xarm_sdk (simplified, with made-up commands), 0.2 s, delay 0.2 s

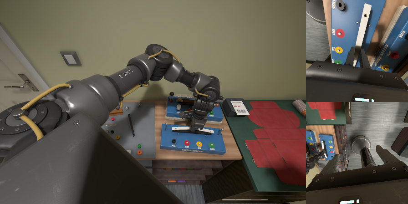R 370 -290 1365, 0 0 -100, -61 -79 0, 110. L 543 123 957, 0 0 -100, 83 56 0, 16. Head 40 49. Camera 110 50 1603, 51 42 -75, 64 -77 0
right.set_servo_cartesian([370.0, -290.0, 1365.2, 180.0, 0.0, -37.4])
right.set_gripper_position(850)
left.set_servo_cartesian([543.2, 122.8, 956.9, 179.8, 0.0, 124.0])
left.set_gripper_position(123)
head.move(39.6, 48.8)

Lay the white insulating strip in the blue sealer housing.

right.set_servo_cartesian([370.3, -290.1, 1365.1, 180.0, 0.0, -37.5])
left.set_servo_cartesian([544.0, 123.6, 951.9, 179.8, -0.1, 124.0])
left.set_gripper_position(77)
